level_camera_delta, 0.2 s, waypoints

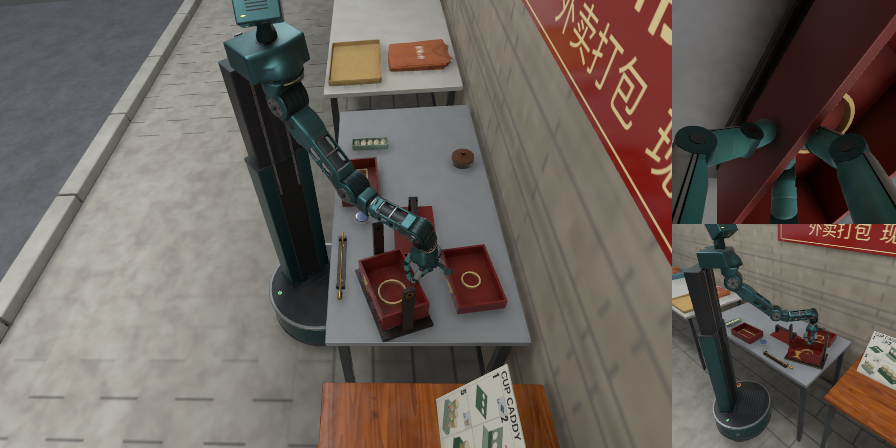R 138 1234 808, -34 93 -11, -89 -36 -28, 1, tips 0 -16 150, 5 3 151, -5 3 151. Base. Camera 2121, -7 75 65, 100 10 0

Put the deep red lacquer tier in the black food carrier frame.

R500503500500500501538t500530480i464479463m535479463 B501500500
